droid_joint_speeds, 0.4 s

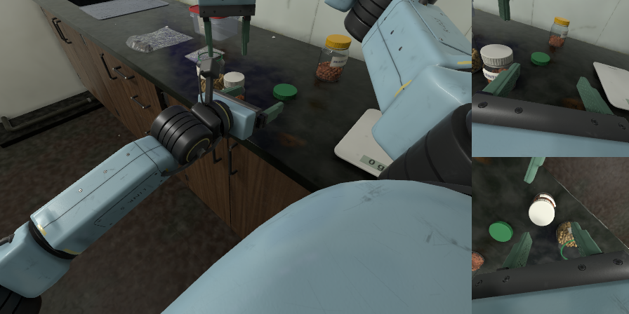R joints 98 61 -80 85 -88 108 62, 468 -418 149, 1 0 -100, 62 79 0, 67. L joints 61 -17 -80 78 -138 23 16, 340 -381 93, 12 -97 -20, -99 -13 0, 96. Torso joints 192. Camera 77 -56 363, 48 -48 -74, -71 -71 0

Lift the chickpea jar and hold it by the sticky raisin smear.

[0.15, -0.39, -0.12, -0.72, -0.10, 0.01, -2.45, 0.39, 0.00, 0.00, 0.00, 0.00, 0.00, 0.00, 0.00, 0.13, -0.002]
